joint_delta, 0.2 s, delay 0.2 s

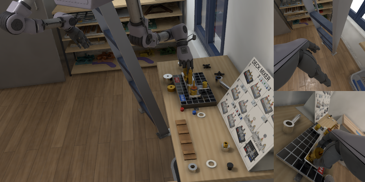R joints 10 -6 67 -31 -104 138, 367 -316 92, 1 0 -100, -71 -70 -1, 36, tips 12 20 124, 22 69 125, 5 72 125, -12 42 56, -28 40 51. L joints -61 5 139 3 -49 58, 159 250 219, 9 -53 -84, -70 -63 32, 96, tips 15 12 123, 26 -105 124, 5 -106 125, -16 -106 122, -40 -102 103. Torso joints 734. Base. Camera -828 -941 867, 63 54 -56, 60 -80 -10

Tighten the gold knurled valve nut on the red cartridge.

R555535452662416720486t509524494i499491498m500488497r500500499l500500500 L498502500500501502500 B500500500
